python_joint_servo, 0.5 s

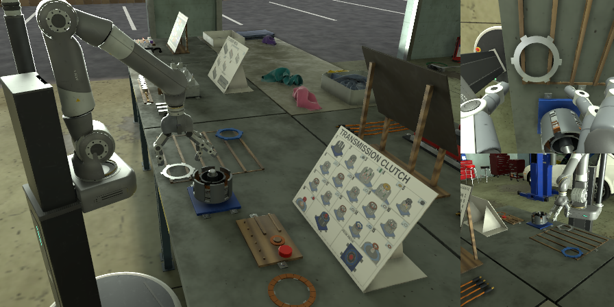R joints 9 -11 -2 143 -16 56 -4, 339 -59 938, 1 -1 -100, 93 -37 1, 111, tips 0 -68 176, 30 125 157, 0 66 178, -30 125 157. Torso joints 672. Base. Camera -273 -1195 1601, 53 72 -45, 80 -60 0
arm.servo_j([0.152, -0.200, -0.043, 2.491, -0.286, 0.984, -0.064])
arm.gripper.move(0.111)
arm.move_thumb(0.000, -0.068, 0.176)
arm.move_index(0.030, 0.125, 0.157)
arm.move_middle(0.000, 0.066, 0.178)
arm.move_ring(-0.030, 0.125, 0.157)
torso.move(0.672)
base.move(0.000, 0.000, 0.000)

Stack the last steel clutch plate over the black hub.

arm.servo_j([0.096, -0.102, 0.027, 2.521, -0.212, 0.816, 0.062])
arm.move_thumb(0.000, -0.067, 0.176)
arm.move_index(0.030, 0.124, 0.157)
